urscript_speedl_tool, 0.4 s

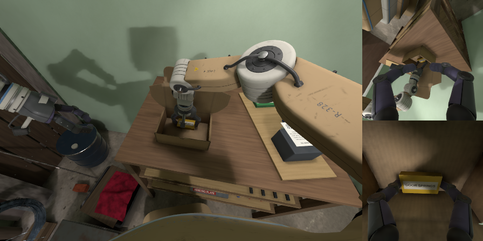R 21 522 410, 3 98 17, -98 0 18, 79, tips 0 -52 146, 0 43 147. L -269 331 256, 55 81 19, -58 21 78, 26, tips 0 22 130, 0 -21 130. Base. Head -9 50. Camera 542, 0 77 63, 100 0 0

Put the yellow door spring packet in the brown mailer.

speedl(in_tool([0.001, -0.003, 0.001, 0.00, 0.00, 0.00]), a=5) # right
rq_move(99) # right
set_thumb([0.000, -0.030, 0.000]) # right
set_index([0.000, 0.043, 0.006]) # right
speedl(in_tool([0.000, 0.000, 0.000, 0.00, 0.00, 0.00]), a=5) # left
rq_move(202) # left
set_thumb([0.000, 0.000, 0.000]) # left
set_index([0.000, 0.000, 0.000]) # left
set_base([0.000, 0.000, 0.000])
set_head([0.00, 0.00])
